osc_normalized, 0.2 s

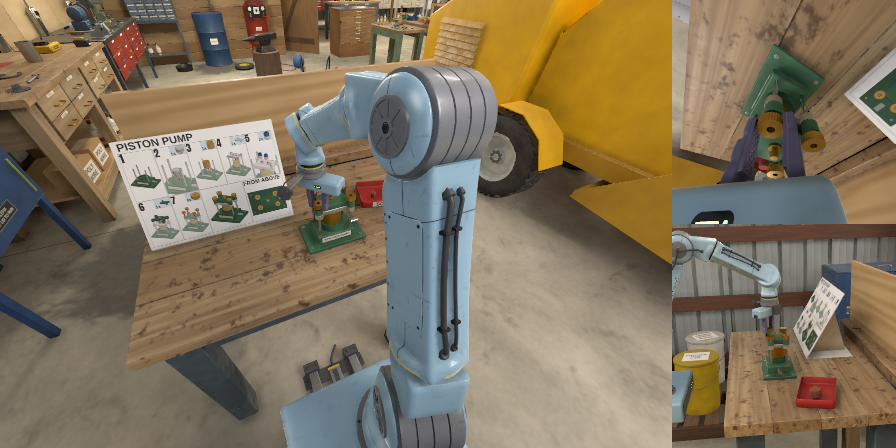R 524 7 152, 0 0 -100, 71 70 0, 26. Base. Camera 16 153 573, 67 -28 -69, -38 -92 0

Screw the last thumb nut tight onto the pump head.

[0.018, -0.030, 0.000, 0.000, 0.001, -0.655, 0.51, 0.000, 0.000, 0.000]
